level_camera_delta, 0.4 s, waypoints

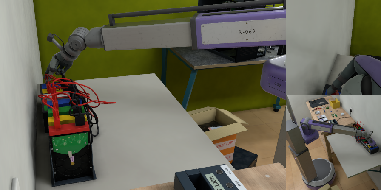R -361 488 1164, -55 79 -28, -25 17 95, 0, tips 4 41 122, 18 52 120, 5 34 71, -8 29 63, -18 31 57. Base. Camera 604, 1 43 90, 100 -2 0

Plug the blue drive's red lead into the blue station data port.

R501493501501501500501t513522492i501489496m502499499r500500499l501500501 B500500500
